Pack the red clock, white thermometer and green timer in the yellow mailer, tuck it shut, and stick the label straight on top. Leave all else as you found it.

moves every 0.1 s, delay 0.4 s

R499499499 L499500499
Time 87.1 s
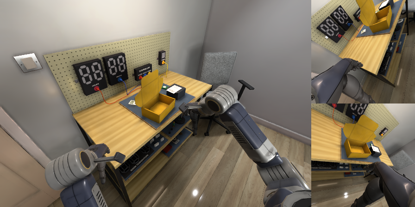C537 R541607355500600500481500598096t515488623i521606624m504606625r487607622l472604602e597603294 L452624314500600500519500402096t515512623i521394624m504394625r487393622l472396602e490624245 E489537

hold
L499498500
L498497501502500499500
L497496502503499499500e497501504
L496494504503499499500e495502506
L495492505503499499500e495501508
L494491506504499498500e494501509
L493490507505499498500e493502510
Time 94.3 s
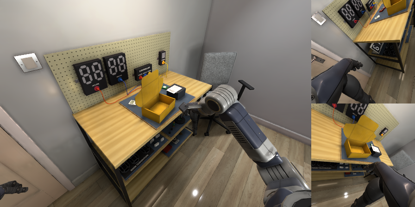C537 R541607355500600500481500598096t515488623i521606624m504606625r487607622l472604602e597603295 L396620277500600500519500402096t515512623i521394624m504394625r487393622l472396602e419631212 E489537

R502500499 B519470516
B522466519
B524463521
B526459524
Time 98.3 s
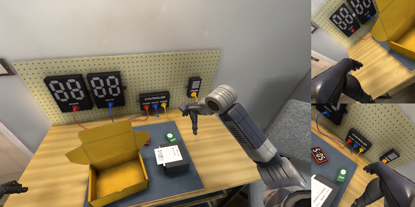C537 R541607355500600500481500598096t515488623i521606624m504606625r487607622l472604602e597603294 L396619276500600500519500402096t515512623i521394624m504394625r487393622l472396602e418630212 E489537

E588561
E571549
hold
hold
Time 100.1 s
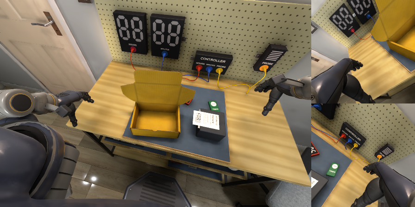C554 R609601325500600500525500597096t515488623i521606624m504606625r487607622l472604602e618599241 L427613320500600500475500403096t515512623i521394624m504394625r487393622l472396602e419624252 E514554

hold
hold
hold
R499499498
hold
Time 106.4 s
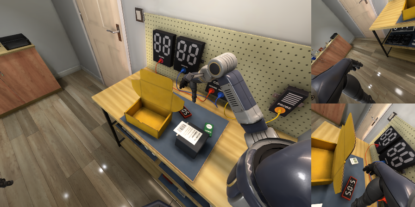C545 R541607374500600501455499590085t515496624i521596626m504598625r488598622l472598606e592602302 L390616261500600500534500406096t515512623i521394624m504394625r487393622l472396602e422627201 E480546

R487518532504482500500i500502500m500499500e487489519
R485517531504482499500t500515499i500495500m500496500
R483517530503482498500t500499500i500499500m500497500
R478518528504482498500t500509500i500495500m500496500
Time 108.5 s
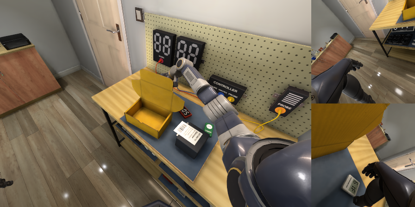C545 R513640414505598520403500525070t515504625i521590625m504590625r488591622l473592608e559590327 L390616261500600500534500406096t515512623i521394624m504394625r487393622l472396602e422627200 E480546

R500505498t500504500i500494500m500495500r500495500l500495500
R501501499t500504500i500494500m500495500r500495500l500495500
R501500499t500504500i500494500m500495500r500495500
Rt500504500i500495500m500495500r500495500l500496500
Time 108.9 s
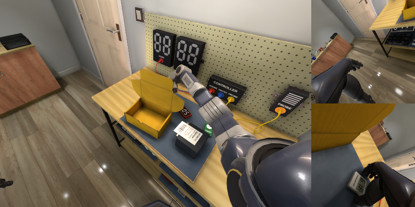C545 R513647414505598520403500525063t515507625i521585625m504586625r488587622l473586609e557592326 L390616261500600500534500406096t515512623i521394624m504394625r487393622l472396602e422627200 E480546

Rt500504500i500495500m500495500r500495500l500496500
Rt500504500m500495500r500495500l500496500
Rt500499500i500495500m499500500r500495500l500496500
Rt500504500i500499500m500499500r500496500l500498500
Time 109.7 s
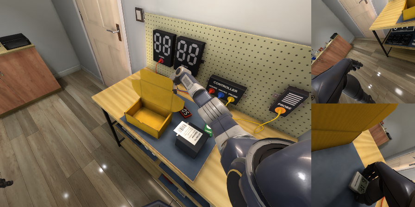C545 R513648414505598520403500525051t515512625i521578625m504578626r488575622l473575609e557592326 L390616261500600500534500406096t515512623i521394624m504394625r487393622l472396602e422627200 E480546

R499457498497504501500t500515498r500498499e508482506
R498451497495507502500r500498500e507480506
R497448496494509504500
R497447495493511505500
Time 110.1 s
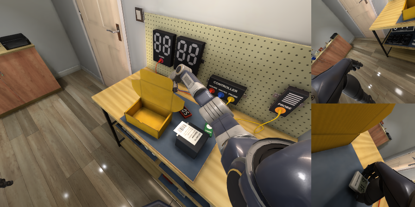C545 R513641414505598520403500526048t515515624i521578625m504578625r488574622l473575609e559589327 L390616261500600500534500406096t515512623i521394624m504394625r487393622l472396602e422627200 E480546

R496448492492512505500
R493448489492513506500i499489498m500497499r500498500
R492450487492514506500
R491452485492515506500e506484501
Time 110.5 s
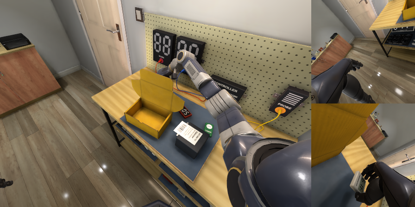C545 R512617412502599510408498539046t515515624i521578626m504575625r488571622l473573609e563581329 L390616261500600500534500406096t515512623i521394624m504394625r487393622l472396602e422627200 E480546

R489454483493516507500e508485501
R486457479494516506500
R485459476495517506500
R482462473496517505500
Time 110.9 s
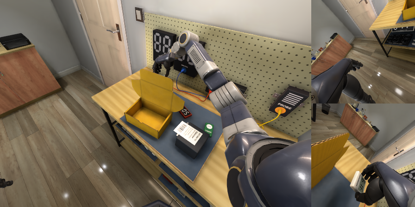C545 R508595407494600499418496558046t515515624i521578625m503575625r488570621l473573609e565574330 L390616261500600500534500406096t515512623i521394624m504394625r487393622l472396602e422627200 E480546

R479468469496517504500
R477474466497518503500
R475481465498518502500e499491501
R474490465499518501500
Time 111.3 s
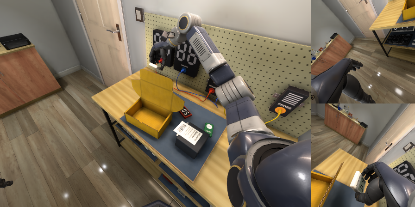C545 R501577397484599494436494577046t515515624i521578625m503575625r488569621l473573609e568570330 L390616261500600500534500406096t515512623i521394624m504394625r487393622l472396602e422627200 E480546

R474499466500518499500
R476507469500518498500
R479514473500518497500
R484520478499517496500
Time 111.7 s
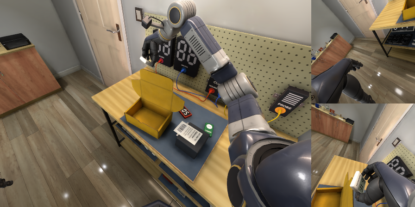C545 R490569382480598497459494591046t515515624i521578625m503575625r488569621l473573609e568567331 L390616261500600500534500406096t515512623i521394624m504394625r487393622l472396602e422627201 E480546

R488524483499517495500
R493527488499517494500t502514498i500490499m501498500r500501500e480498503
R496529491499517493500
R499530495499516493500
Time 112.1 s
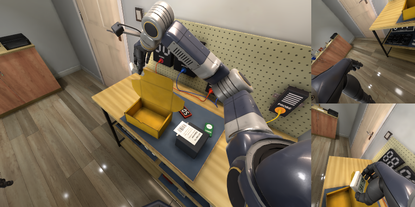C545 R481574372484599502482495598046t515515624i521578625m503575625r488569621l473573609e560566333 L390616261500600500534500406096t515512623i521394624m504394625r487393622l472396602e422627201 E480546

R501531497498516492500
R503533499497516492500
R504535500497516492500e481508499
R505537502497515492500
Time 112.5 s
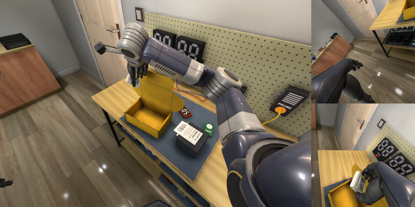C545 R479586367494600504507497600046t515516624i521578626m504575625r488570622l473573609e552566333 L390616261500600500534500406096t515512623i521394624m504394625r487393622l472396602e421627200 E480546

R505539502497515492500
R505542502496515493500
R504543502496514494500
R503535502497510495500e486512495
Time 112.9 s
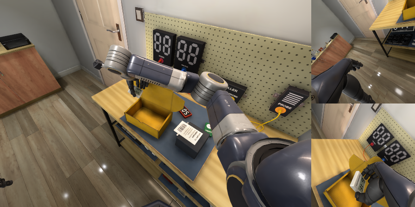C545 R480601367507600500531498595046t515516624i521579626m504575625r488570622l473573609e543570333 L390616261500600500534500406096t515512623i521394624m504394625r487393622l472396602e422627200 E480546

R502525500498506497500e489506497
R501512499499503499500
R501503499
R501499499500500500500
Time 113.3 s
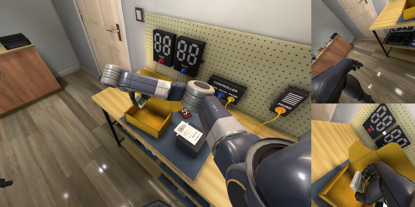C545 R482620368516598491550500586046t515516624i521579626m504575625r488570622l473573609e536578331 L390616261500600500534500406096t515512623i521394624m504394625r487393622l472396602e422627200 E480546

hold
R501501500
R501509500
R501519499t503514498i499489498r500499500
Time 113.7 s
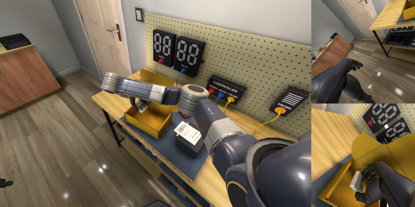C545 R482625368518598489554500584046t515516624i521579626m504575625r488570622l473573609e534579330 L390616261500600500534500406096t515512623i521394624m504394625r487393622l472396602e422628201 E480546

R501527499
R501531499
R501529499
R501523499
R501517499
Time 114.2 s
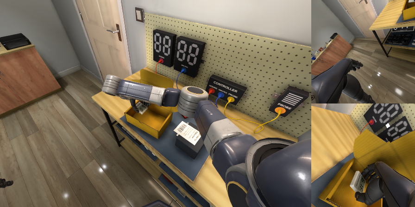C545 R482631368518598489554500584046t516516624i521578625m504575625r488570622l473573609e534583329 L390616261500600500534500406096t515512623i521394624m504394625r487393622l472396602e422628201 E480546

R502512499e499503499
R501509500e498500500
R502509499t500511499i499492499m500499500r500501500
Rt499504500i500497500m500500501r500501500
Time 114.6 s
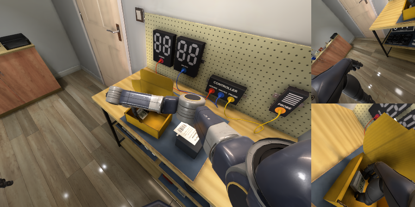C545 R482643368518598489554500584046t517515624i521578625m504575625r488569621l473573609e534588327 L390616261500600500534500406096t515512623i521394624m504394625r487393622l472396602e422627201 E480546

R503505499t499499500i500501500m500501501l500501500
Rt500498500i500503500m500502501r500502500l500503500
Rt500498500i500504500m500505501r500503500l500504500
R502504498t500497500i500505500m500506502r500505500l500505500
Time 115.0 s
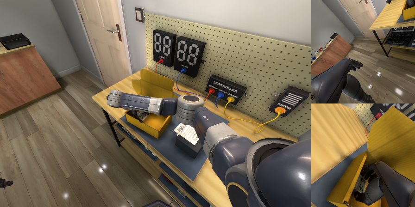C545 R482645369518598490554499584047t517515625i521578625m504575624r488570622l473573609e533588328 L390617261500600500534500406096t515512623i521394624m504394625r487393622l472396602e422628201 E480546

Rt499495500i500505500m500509501r500514500l500510500
Rt498496500r500514500
Rt498498500m500504500
Rr500503500l500503500
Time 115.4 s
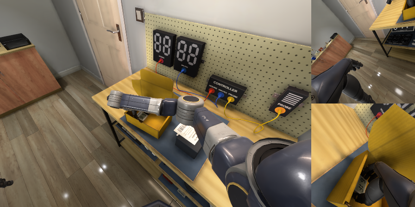C545 R482647368518598489554499584054t517511625i521582625m504579625r488573621l473577609e533588327 L390616261500600500534500406096t515512623i521394624m504394625r487393622l472396602e422627201 E480546

Rt499501500l500503500
hold
hold
hold
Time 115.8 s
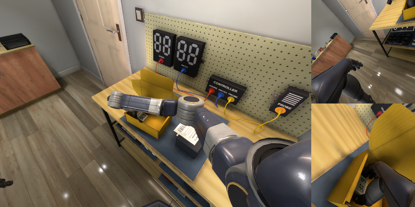C545 R482647368518598489554500584063t515507625i521585625m504585625r488586622l472587609e533589327 L390616261500600500534500406096t515512623i521394624m504394625r487393622l472396602e422627201 E480546

hold
R502499500
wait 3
R501487499
R501474499
R501462500
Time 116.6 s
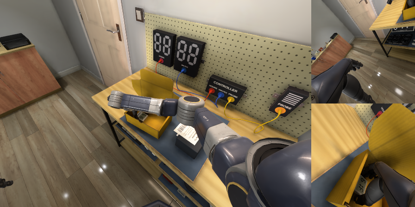C545 R483647368518598489554500584062t515508625i521585625m504585625r488586622l472588609e534588327 L390616261500600500534500406096t515512623i521394624m504394625r487393622l472396602e422627201 E480546

R501456500
R501460499499502500500e498479506
R501470497498505500500
R502481493496510499500e489485502
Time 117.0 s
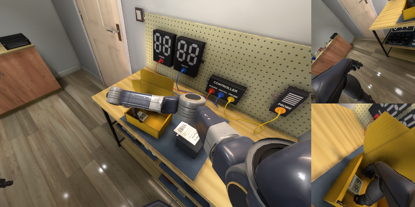C545 R483637368518598489554500584062t515508625i521585625m504585625r488586622l472588609e535585329 L390616261500600500534500406096t515512623i521394624m504394625r487393622l472396602e422627200 E480546

R503490488495515499500e489476503
R506495484495517500500e494467505
R509497480495518501500e502468504
R513498477495518503500e511472504
